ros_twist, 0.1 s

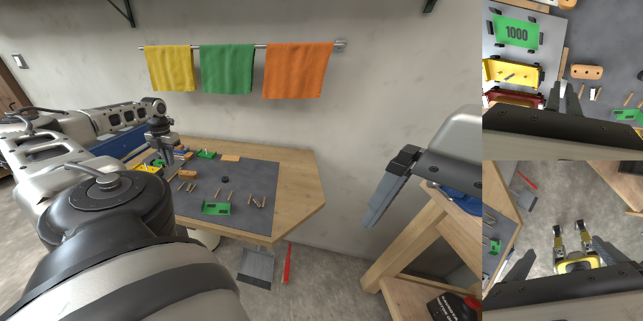R 278 29 281, 0 0 -100, 0 -100 0, 110. L 154 675 87, 0 0 -100, 63 -78 0, 11. Base. Head 56 32. Camera 90 74 430, 47 70 -54, 83 -56 0

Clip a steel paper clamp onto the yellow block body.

right_twist: {linear: {x: 0.000, y: 0.000, z: 0.000}, angular: {x: 0.00, y: 0.00, z: 0.00}}
right_gripper: {position: 0.110}
left_twist: {linear: {x: -0.121, y: 0.086, z: -0.018}, angular: {x: -0.01, y: -0.01, z: 0.07}}
left_gripper: {position: 0.000}
cmd_vel: {linear: {x: 0.000, y: 0.000}, angular: {z: 0.00}}
head: {pan: 0.00, tilt: 0.00}
